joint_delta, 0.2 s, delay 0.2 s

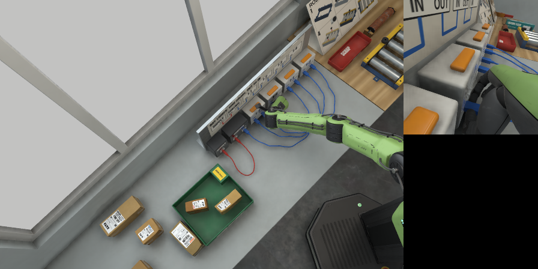R joints 12 43 43 -74 141, 307 -690 25, 18 -36 -92, -87 -50 2, 3, tips 17 34 106, 20 58 109, 6 46 62, -10 43 56. Torso joints 815. Base. Camera 569 -27 1621, 6 -36 -93, -96 22 -15

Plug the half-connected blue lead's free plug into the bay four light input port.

R497500507495502497t501512494i500487492m500500501r500500500 B500500500
